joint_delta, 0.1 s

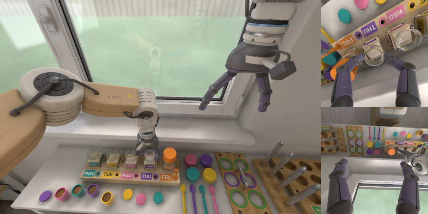R joints 147 8 -118 83 -84 56 63, 375 -165 445, 0 0 -100, 0 100 0, 126, tips 0 -74 146, 0 74 147. L joints 99 -6 -121 69 -63 17 53, 433 68 120, 2 0 -100, 41 91 1, 43, tips 0 30 146, 0 -30 147. Torso joints 523. Base. Camera 107 3 645, 79 4 -61, 5 -100 0

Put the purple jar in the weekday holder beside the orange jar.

R500500500501500500500500 L493499497496504495498485t500486497i500520495 B500500500
